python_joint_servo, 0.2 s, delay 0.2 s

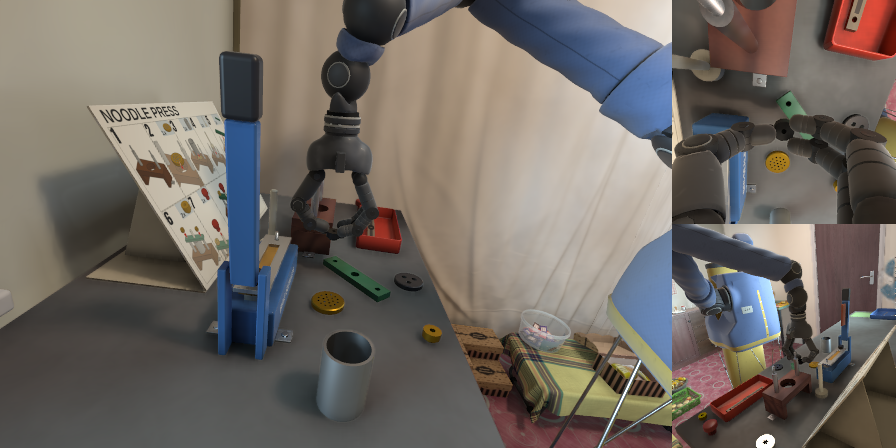R joints 124 27 -121 117 -65 22 -21, 655 -96 81, -4 -2 -100, -96 -29 5, 14, tips 0 -21 159, 15 15 161, -15 15 161. Torso joints 464. Base. Camera 525 463 316, 21 -91 -36, -96 -27 12
arm.servo_j([2.158, 0.472, -2.108, 2.048, -1.139, 0.387, -0.358])
arm.gripper.move(0.014)
arm.move_thumb(0.000, -0.021, 0.159)
arm.move_index(0.015, 0.015, 0.161)
arm.move_middle(-0.015, 0.015, 0.161)
torso.move(0.464)
base.move(0.000, 0.000, 0.000)

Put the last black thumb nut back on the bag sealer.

arm.servo_j([2.165, 0.351, -2.101, 1.857, -1.148, 0.476, -0.455])
arm.gripper.move(0.000)
arm.move_thumb(0.000, -0.016, 0.156)
arm.move_index(0.015, 0.010, 0.158)
arm.move_middle(-0.015, 0.010, 0.158)
torso.move(0.463)
